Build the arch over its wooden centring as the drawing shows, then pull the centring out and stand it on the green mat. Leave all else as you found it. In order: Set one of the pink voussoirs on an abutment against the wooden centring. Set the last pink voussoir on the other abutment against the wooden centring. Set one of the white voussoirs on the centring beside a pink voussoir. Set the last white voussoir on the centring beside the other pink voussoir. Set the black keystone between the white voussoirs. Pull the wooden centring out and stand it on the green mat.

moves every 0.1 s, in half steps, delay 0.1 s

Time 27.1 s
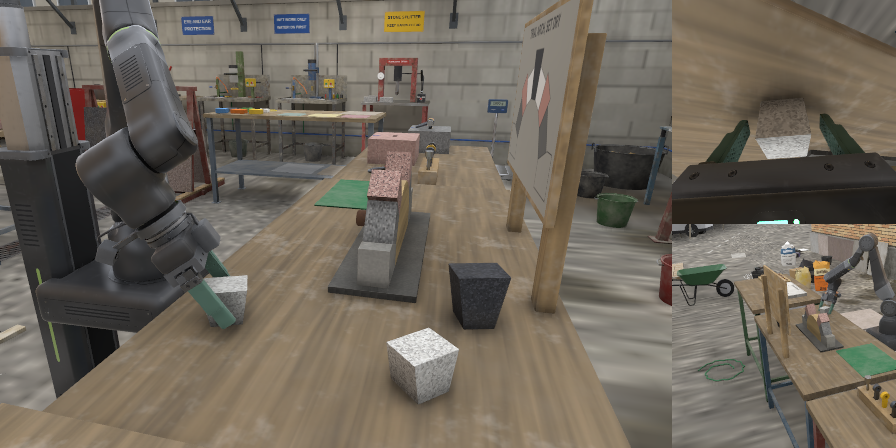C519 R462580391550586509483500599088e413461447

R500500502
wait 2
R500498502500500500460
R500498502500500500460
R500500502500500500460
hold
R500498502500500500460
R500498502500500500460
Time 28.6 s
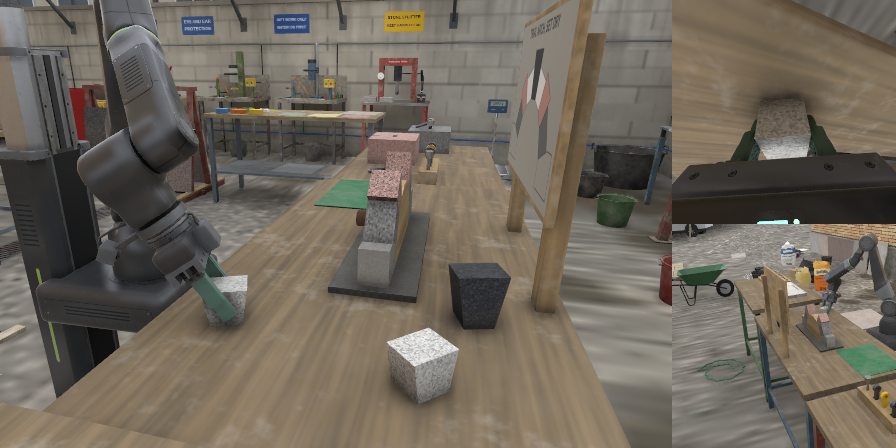C519 R462580391550586509483500599050e413461447

R514432516498514502500
R531418535499528506500
R547416550499540508500
R552420555499546508500
R554428557501548506500
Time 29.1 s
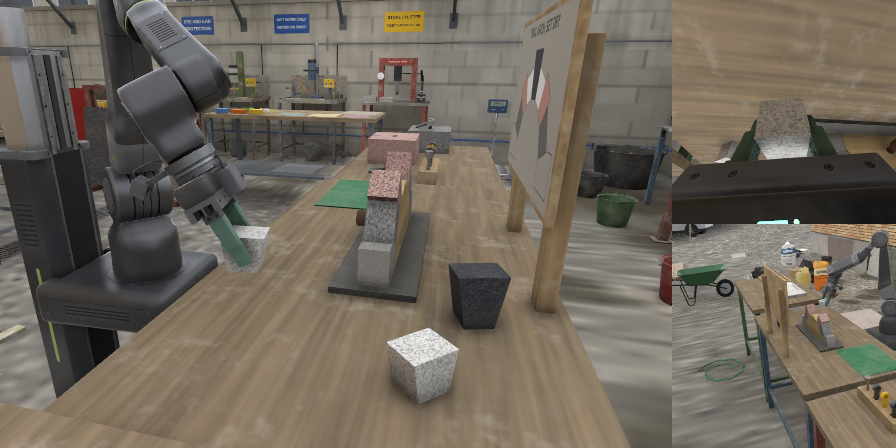C519 R471561399546589496507500600050e407455465

R552436557503550507500
R550442554503550507500
R548446552505550507500
R547448550505552505500
R547452552505552505500
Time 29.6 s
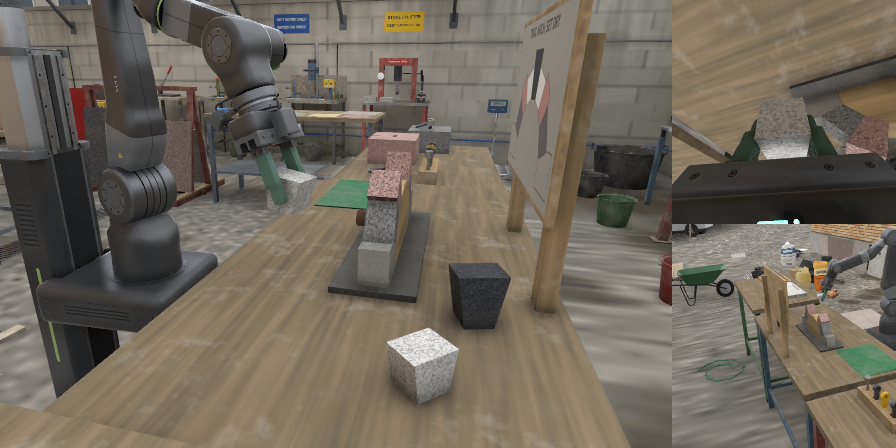C519 R485544414534592479551501586050e399453478

R547454552505550505500
R547456552507550505500
R548458554507550505500
R550458556508550503500
R554460557510550504500
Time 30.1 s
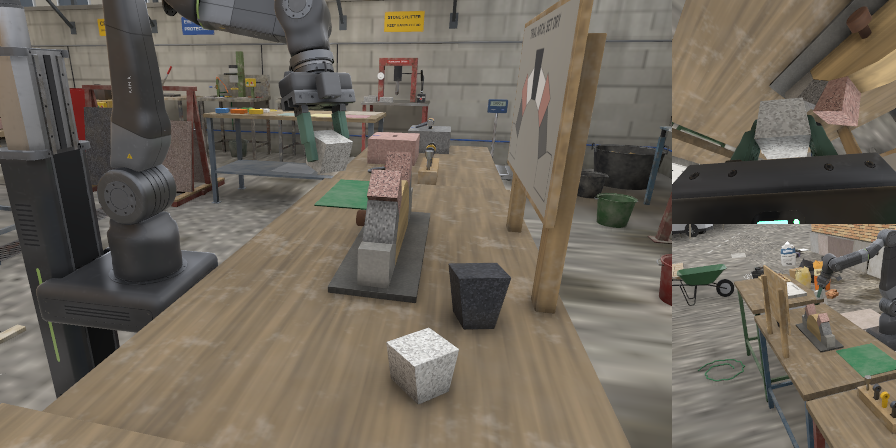C519 R498532428516595472585501552050e405454479

R555464559510550504500
R561470562508550501500
R566476567508550499500
R567500561510550500500
R565538549510548500500
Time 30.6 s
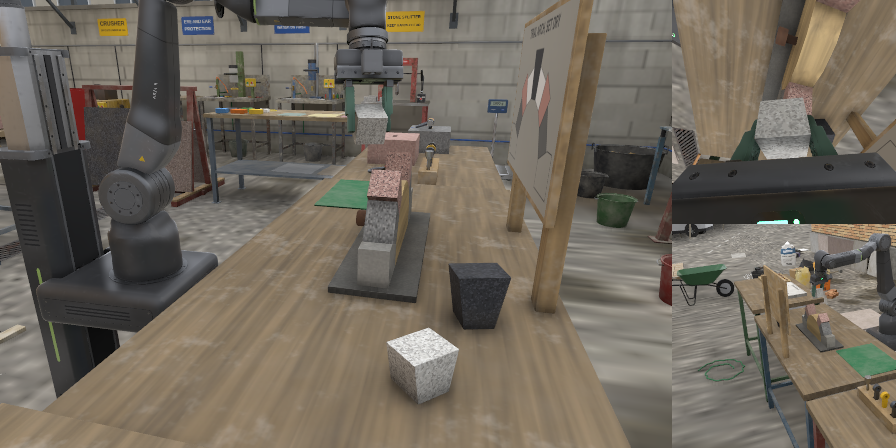C519 R515525445502597475600500507050e423457479

R549564526508542499500
R522572501506534499500
R502554488504522499500
R495524491
hold
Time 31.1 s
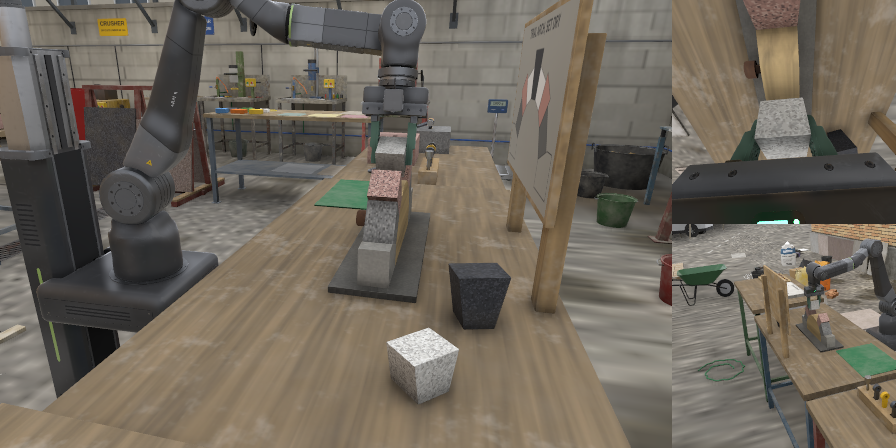C519 R524540449495598482597501476050e439463479

hold
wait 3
R496496497
hold
hold
hold
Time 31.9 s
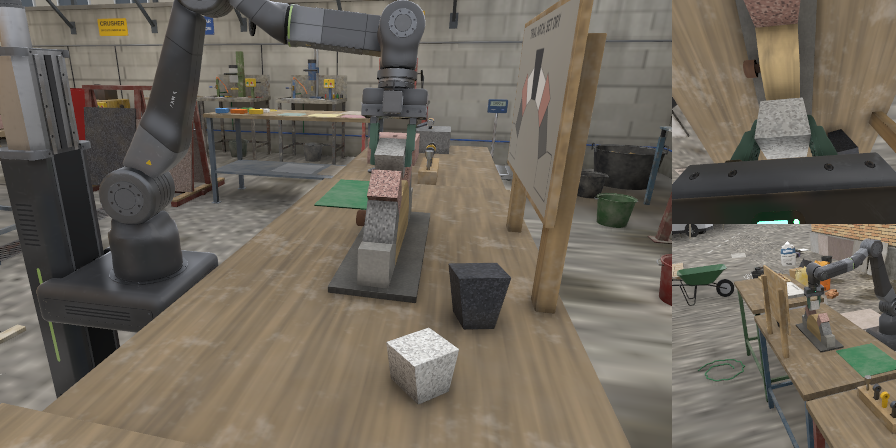C519 R524540448495598482597501476050e439463479

R497514495
R496530489
R496532487498500498500
R496524489
R495516491
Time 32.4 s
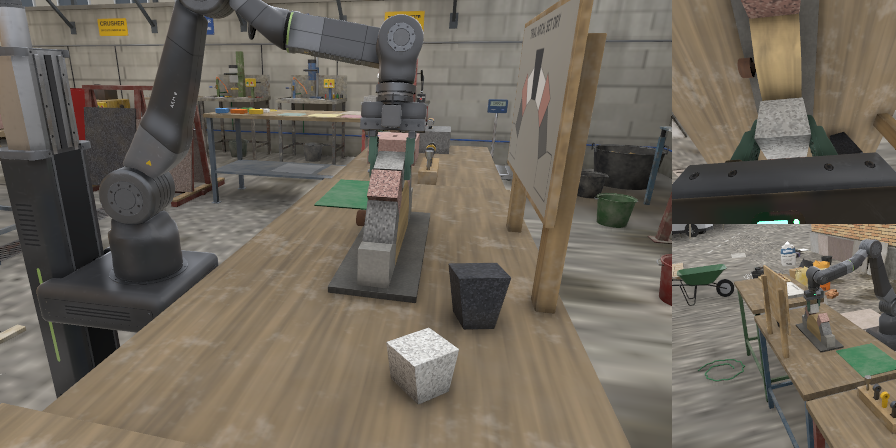C519 R523547446496598481597500476050e440463479

R497512493
R496504497
hold
R498500500500500500500
hold
R498496500
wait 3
R498498500500500500538
hold
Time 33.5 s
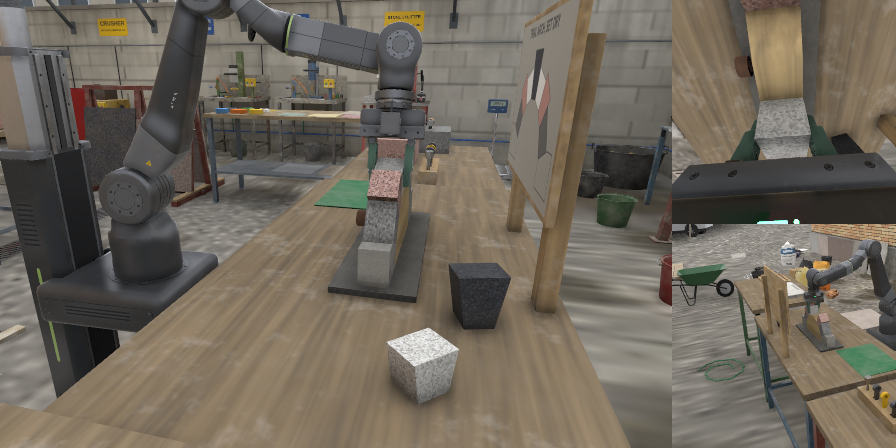C519 R523549445496598482597500476050e440464478

hold
hold
hold
hold
hold
R498482502
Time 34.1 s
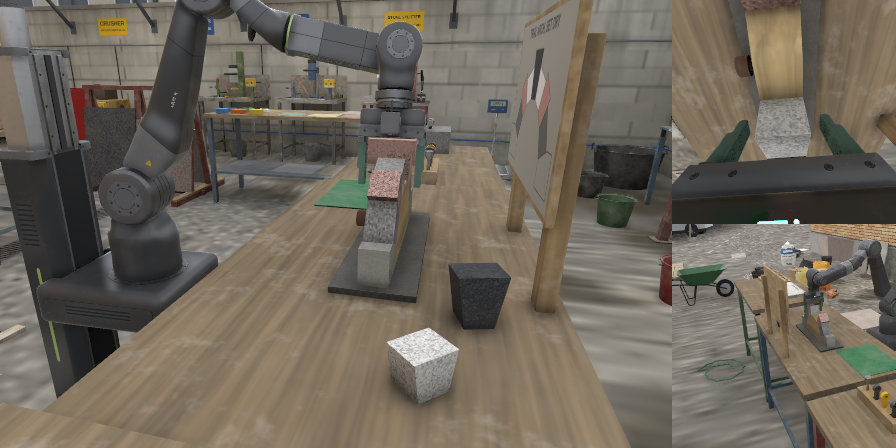C519 R523549445495598482597500476088e440464478

R497458504
R498440502
R497432491
R493442456
R489460417500502498500
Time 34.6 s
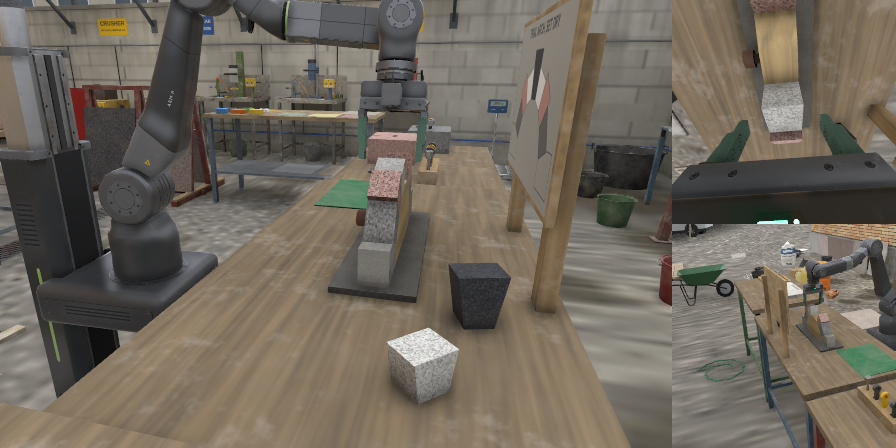C519 R523535444496598482597500476088e438463478

R486482397507508497500
R484498394515516496500
R486510397521522493500
R486516397524526492500
R488518399524528490500
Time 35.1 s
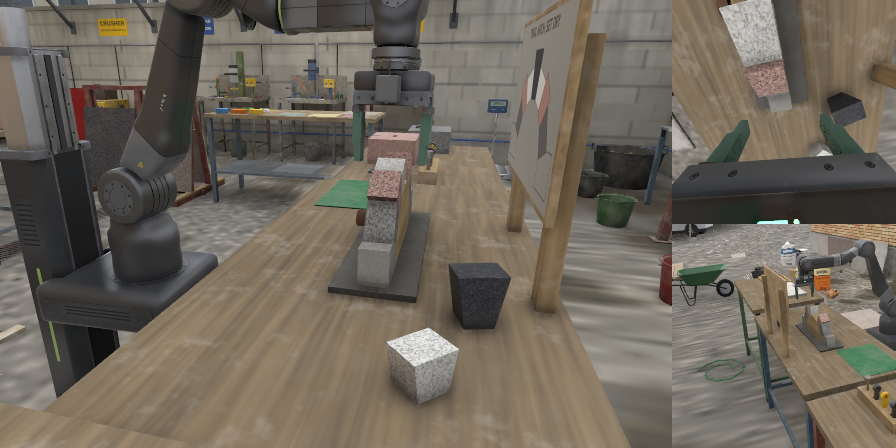C519 R519534416498600495593500463088e440465466

R489522401527530486500
R491524401527532484500
R491526399525532482500
R493530402525532480500
R493532402523532479500
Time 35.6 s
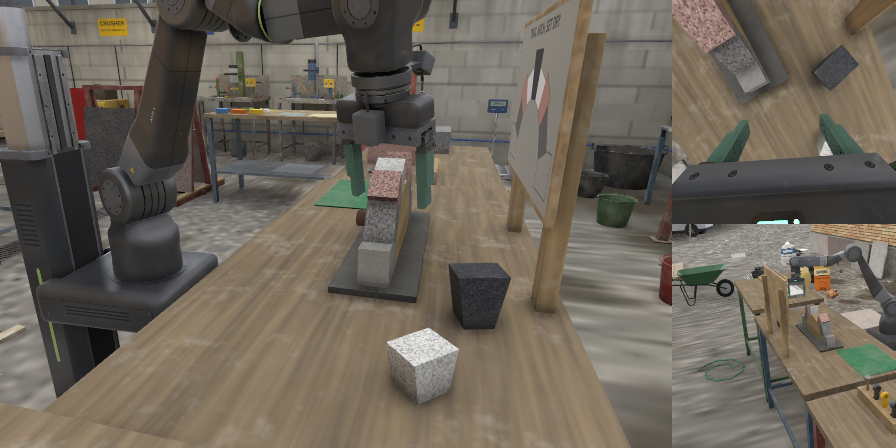C519 R517541388515597518578500437088e444472446

R495534402522530479500
R497536402520530477500
R499540405516528478500
R498544409513526480500
R503548428511520483500
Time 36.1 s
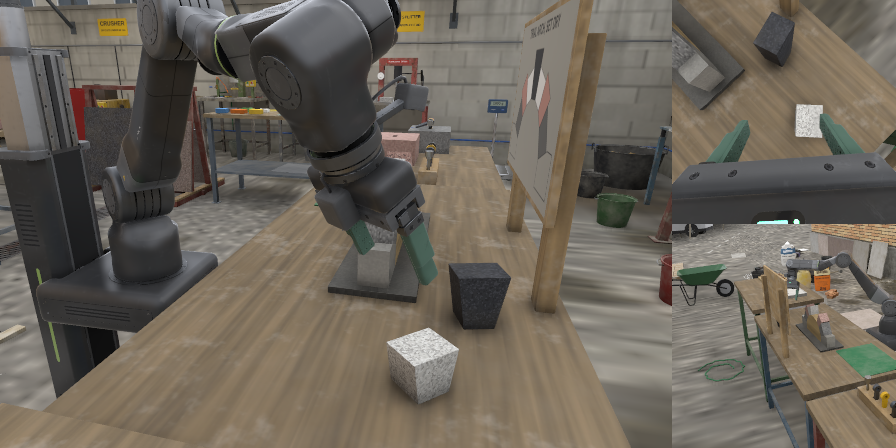C519 R516551360540587528558500418088e444484425

R506548448508514487500
R506530475503508492500
R501508492501504496500
hold
hold
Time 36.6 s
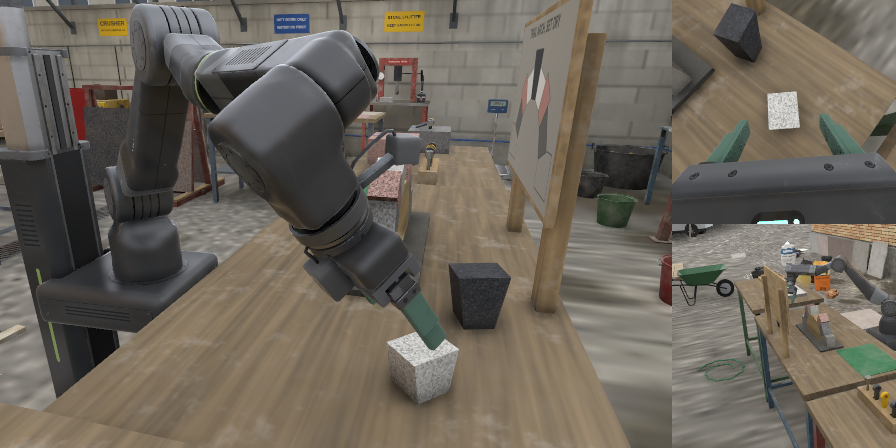C519 R517560350550582528549500413088e444492415

hold
hold
R499498504
hold
R499498504
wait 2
R509522509
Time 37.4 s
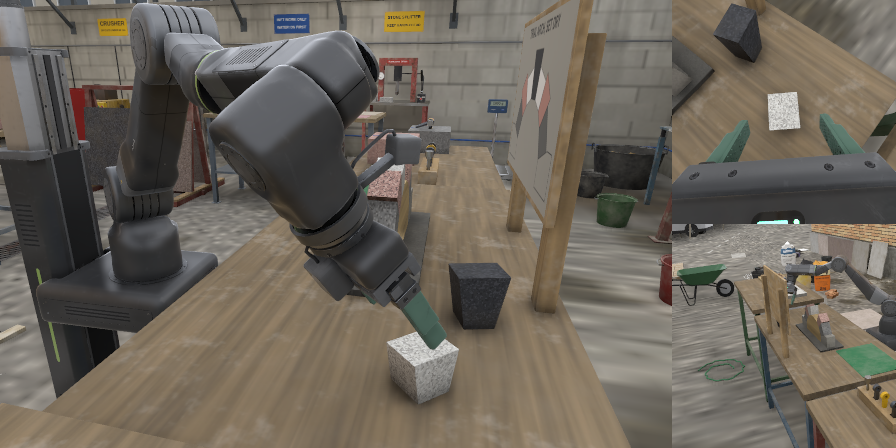C519 R517560351550582528549500413088e444492415

R518548515
R524564518
R522562518
R520556515
R516546513
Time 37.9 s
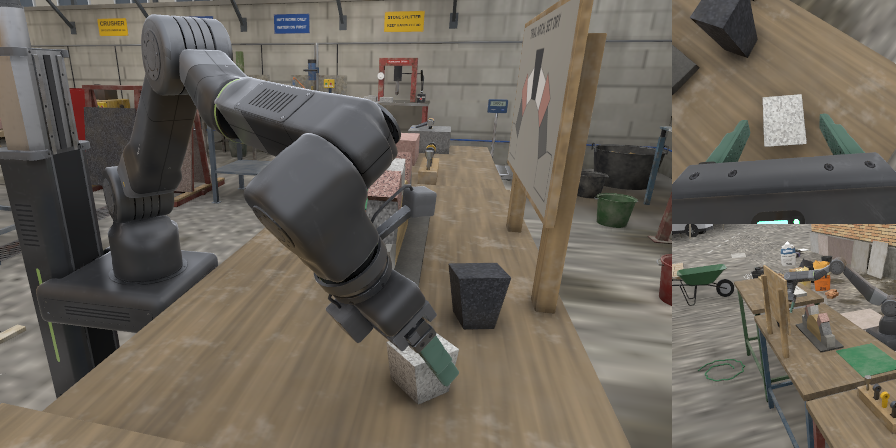C519 R523574354550582528549500413088e448495414

R509526509
hold
hold
hold
R498498500500500502460
R498498502500500502460
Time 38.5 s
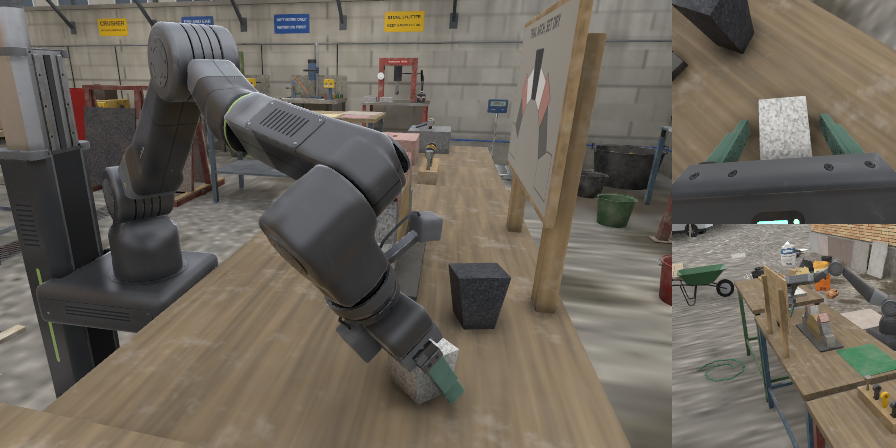C519 R525579355550582528549500413088e450497414

R500498502500500500460
R500496502500500498460
R498498502498500500460
R498498502498500500490
R498498502500500500490
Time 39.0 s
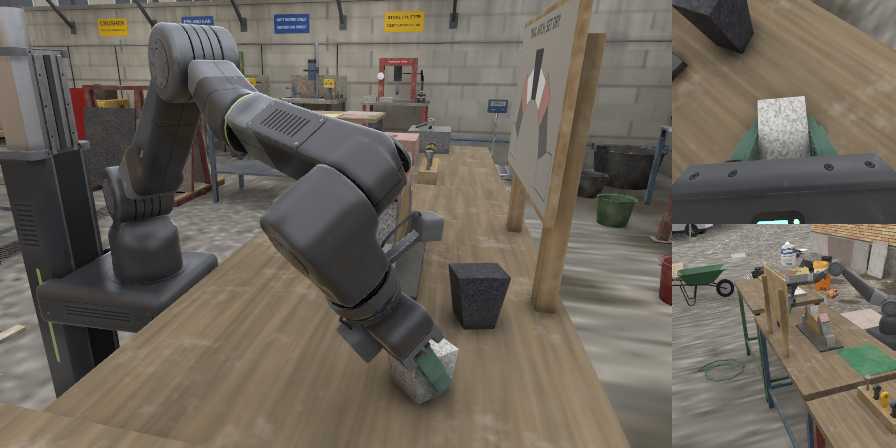C519 R525579355550582528549500413050e450498414

R498498502500500500490
R498494502
R497470504
R499440508500498500500
R500414528498494502500
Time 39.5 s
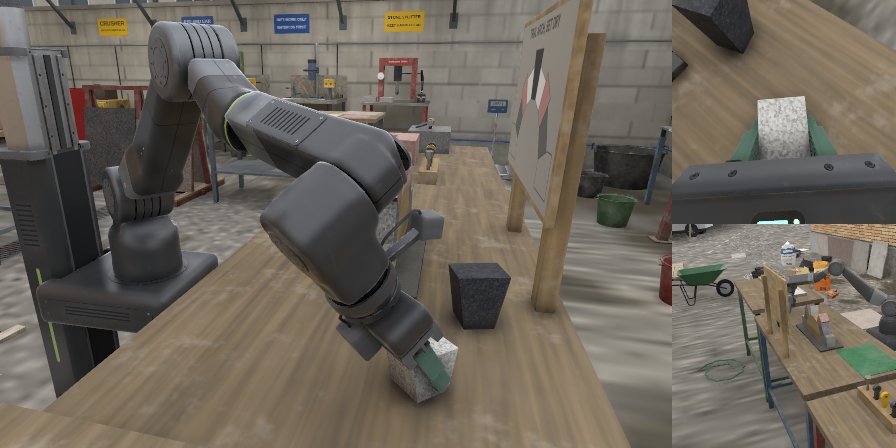C519 R525578355550582528549500413050e449497415

R500404553497488504500
R499404573497484506500
R499412585495482507500
R500418593495482505500
R499424597495480505500
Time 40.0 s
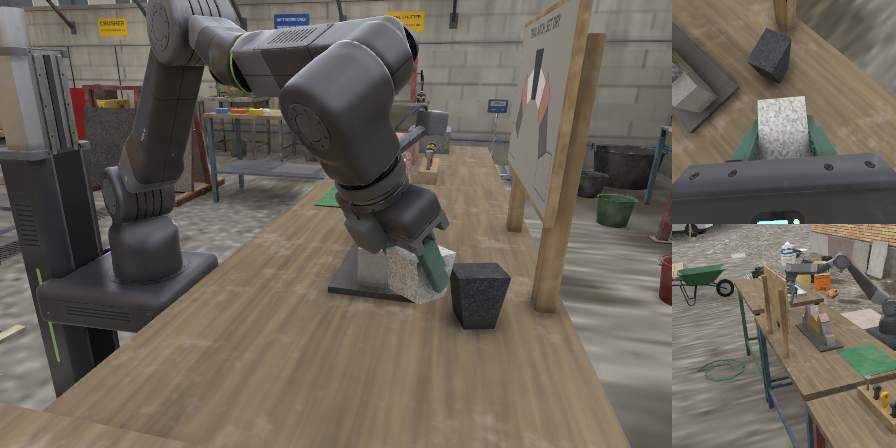C519 R525554370543585531559500419050e446484427

R499430597495478507500
R500434601495478507500
R500438605495478507500
R499442607493476507500
R501448609493476505500
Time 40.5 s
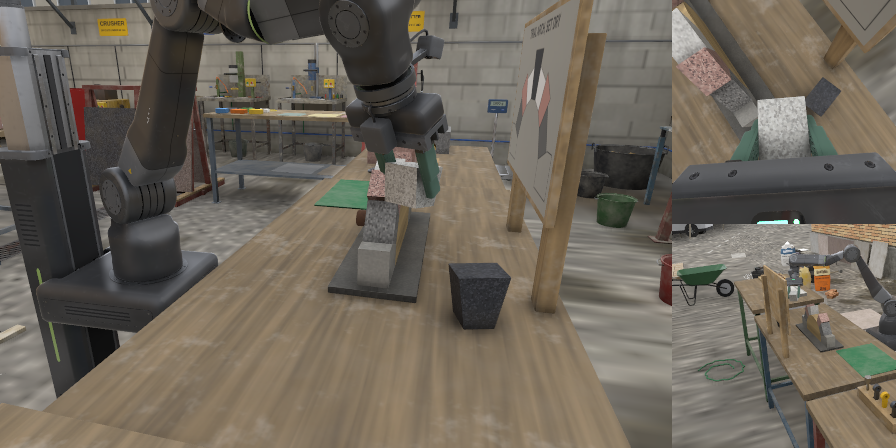C519 R525536397531589533574500432050e443472445

R501454609493476505500
R501458611491476505500
R500464613491478505500
R502474616493478505500
R504484616493478505500
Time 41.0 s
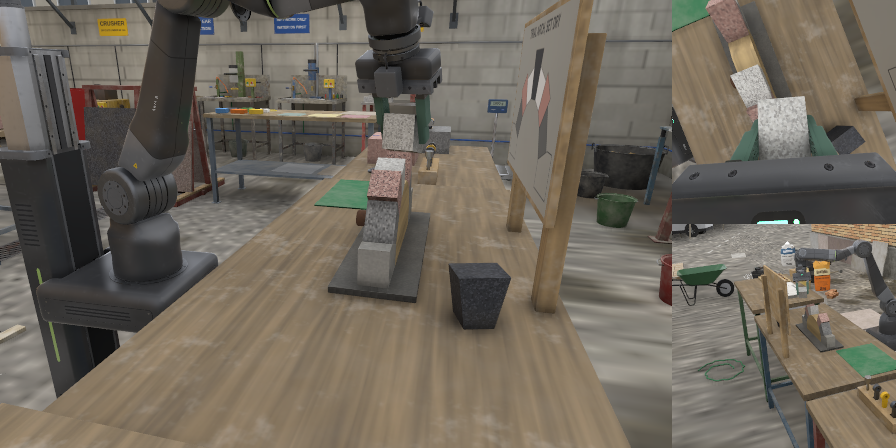C519 R526524427518593531587500451050e438465461

R504498616493480505500
R504514614493482503500
R506538604494482501500
R506556592494484501500
R506566568496486501500
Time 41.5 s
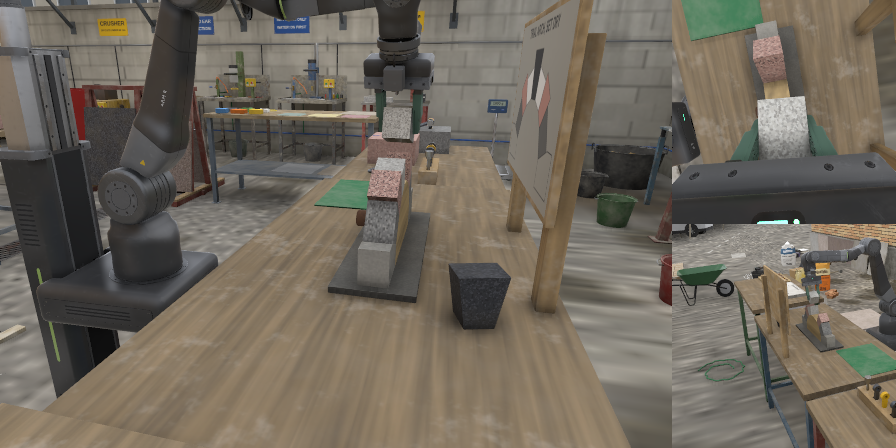C519 R529527459509596527595500468050e436462474

R503562543496490501500
R501536520
R499508506
hold
hold
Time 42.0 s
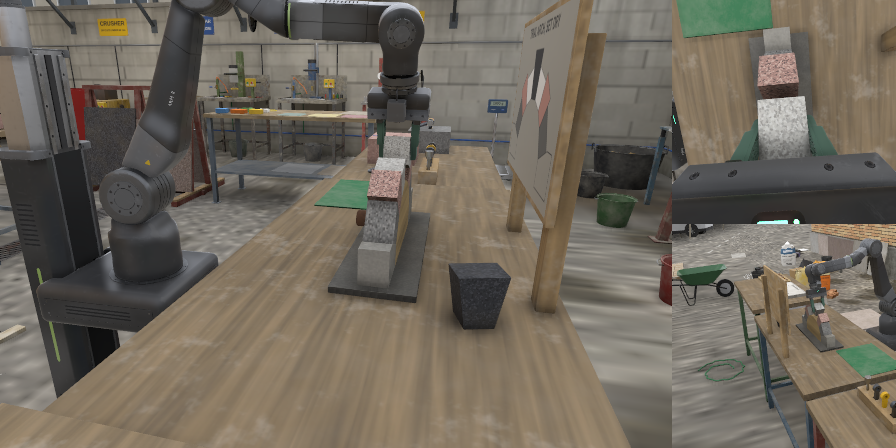C519 R530540469506597525597500475050e438463478

hold
hold
R496498497
hold
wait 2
R497512506
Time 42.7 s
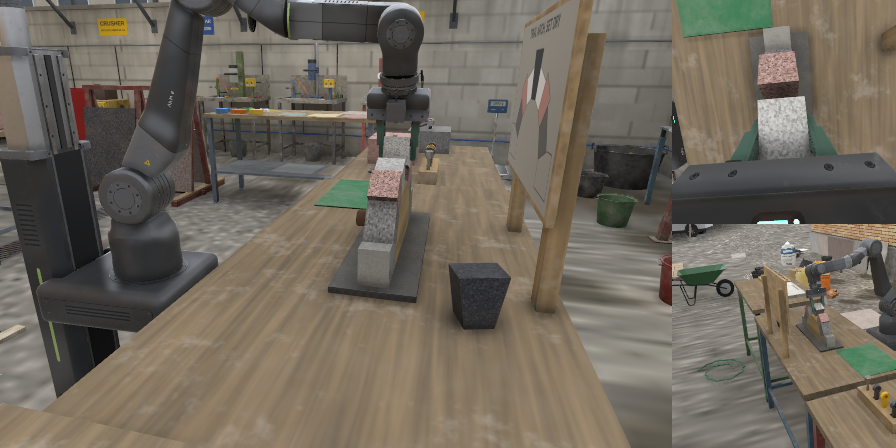C519 R530540469506597525597500475050e438463478

R498528510502498498500
R498530512
R498522510
R497516508
R499510506
